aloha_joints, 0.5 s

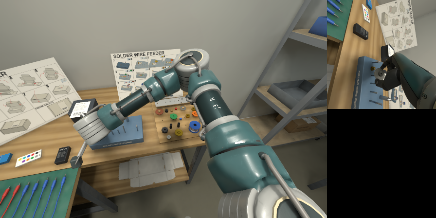R joints 99 25 -110 115 41 -70 58, 543 20 97, 33 -34 -88, 78 63 5, 21, tips 15 23 124, 14 71 125, 6 45 62, -11 43 56, -22 42 51. Torso joints 606. Base. Head -31 44. Camera 124 -44 551, 61 -37 -70, -52 -86 0
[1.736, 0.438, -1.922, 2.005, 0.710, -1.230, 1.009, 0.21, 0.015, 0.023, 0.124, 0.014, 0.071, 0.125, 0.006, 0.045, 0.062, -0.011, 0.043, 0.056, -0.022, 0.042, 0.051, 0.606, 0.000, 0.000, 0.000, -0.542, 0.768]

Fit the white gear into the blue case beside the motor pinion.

[1.693, 0.496, -1.829, 1.948, 0.832, -1.228, 1.182, 0.05, 0.015, 0.038, 0.120, 0.017, 0.055, 0.121, 0.006, 0.044, 0.063, -0.011, 0.043, 0.055, -0.022, 0.042, 0.050, 0.605, 0.000, 0.000, 0.000, -0.541, 0.769]
